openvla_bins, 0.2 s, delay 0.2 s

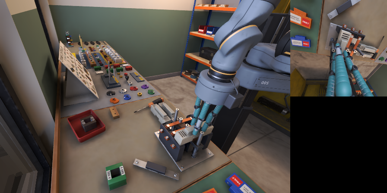R 184 107 496, -7 80 59, -99 -11 2, 30. Base. Camera 1345, 4 -84 -54

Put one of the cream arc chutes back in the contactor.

127 128 130 120 131 125 29 128 128 128
